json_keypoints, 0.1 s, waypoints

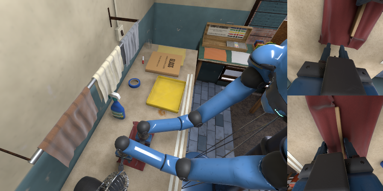R 565 39 872, 0 0 -100, 100 -3 0, 57. L 639 169 902, 0 0 -100, -100 3 0, 30. Base. Camera 449 448 1845, 18 -64 -75, -97 -26 -1
{"right": {"points": [565.6, 39.5, 992.0, 527.2, 40.5, 872.0, 603.8, 38.2, 872.0]}, "left": {"points": [639.2, 168.7, 1021.8, 614.0, 169.4, 901.9, 664.2, 167.9, 901.8]}, "base": [0.0, 0.0, 0.000]}

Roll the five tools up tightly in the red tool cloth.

{"right": {"points": [563.5, 39.9, 992.4, 529.3, 40.4, 871.8, 601.8, 38.3, 873.0]}, "left": {"points": [638.1, 169.0, 1021.7, 614.7, 169.4, 901.3, 664.9, 167.9, 902.0]}, "base": [-0.5, -0.2, 0.000]}
